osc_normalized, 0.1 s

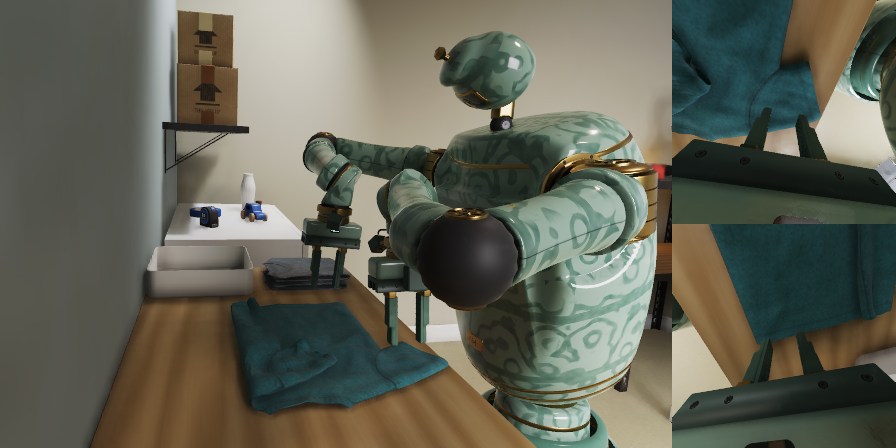R 417 -155 61, 9 0 -100, 100 0 9, 34. L 348 113 50, -3 9 -99, -100 0 3, 36. Base. Camera 643 792 337, -24 -96 -16, -97 24 5

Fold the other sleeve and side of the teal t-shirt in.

[-0.039, 0.001, -0.030, -0.008, 0.019, -0.001, 0.38, -0.045, 0.004, -0.006, 0.017, -0.003, 0.004, 0.35, 0.000, 0.000, 0.000]
